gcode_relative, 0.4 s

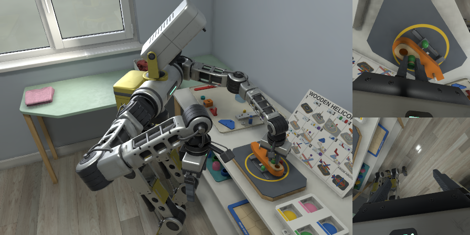R 331 -399 340, 0 0 -100, 0 -100 0, 110. L 551 24 100, 8 19 -98, -93 36 0, 18. Base. Camera 476 -904 917, -30 77 -57, 94 34 -4

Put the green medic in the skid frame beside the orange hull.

T2 G91 G1 X0.1 Y0.2 Z-3.9 A0.0 B0.0 C0.0 S0.0
